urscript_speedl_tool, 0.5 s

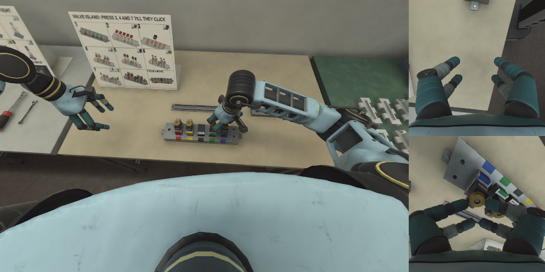R 73 483 270, -8 99 13, -84 1 -54, 22, tips 19 -19 108, 19 19 108, -19 11 108, -19 -10 108. L -350 408 245, 22 98 2, 7 0 -100, 58, tips 19 37 131, 19 -37 131, -19 -36 131, -19 37 131. Base. Camera 574, 0 92 40, 100 0 0

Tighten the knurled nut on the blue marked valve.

speedl(in_tool([0.004, 0.017, -0.002, -0.13, -0.01, -0.75]), a=5) # right
rq_move(194) # right
set_thumb([0.000, 0.005, 0.002]) # right
set_index([0.000, -0.004, 0.002]) # right
set_middle([0.000, 0.001, 0.002]) # right
set_ring([0.000, -0.002, 0.002]) # right
speedl(in_tool([0.000, 0.000, 0.000, 0.00, 0.00, 0.00]), a=5) # left
rq_move(122) # left
set_thumb([0.000, 0.000, 0.000]) # left
set_index([0.000, 0.000, 0.000]) # left
set_middle([0.000, 0.000, 0.000]) # left
set_ring([0.000, 0.000, 0.000]) # left
set_base([0.000, 0.000, 0.000])
